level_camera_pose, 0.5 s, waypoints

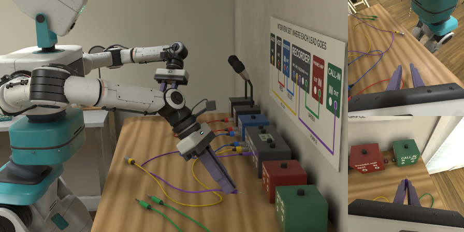R 116 509 1120, 54 81 -21, -36 0 -93, 10. L -65 484 1809, -28 79 -55, -89 0 45, 29. Base. Camera 598, -1 27 96, 100 4 0
R529627530554581479464500407010 L484621702472579445411500545029 B500500500

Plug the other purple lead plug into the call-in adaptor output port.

R541634512559581500499500400000
